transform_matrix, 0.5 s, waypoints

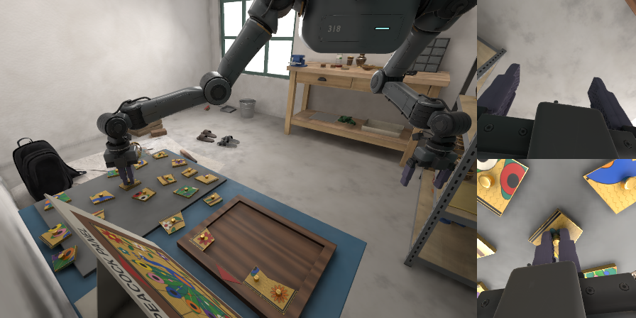R 299 -730 32, 0 0 -100, 44 -90 0, 11. L 200 276 52, 0 0 -100, 0 -100 0, 94. Base. Camera 901 -246 496, -86 -12 -49, -14 99 0
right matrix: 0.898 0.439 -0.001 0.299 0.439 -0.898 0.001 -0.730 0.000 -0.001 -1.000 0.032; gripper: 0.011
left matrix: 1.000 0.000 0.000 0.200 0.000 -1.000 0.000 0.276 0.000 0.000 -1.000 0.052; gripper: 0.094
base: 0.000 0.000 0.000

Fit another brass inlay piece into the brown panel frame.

right matrix: 0.909 0.416 -0.001 0.306 0.416 -0.909 0.002 -0.719 0.000 -0.002 -1.000 0.056; gripper: 0.000
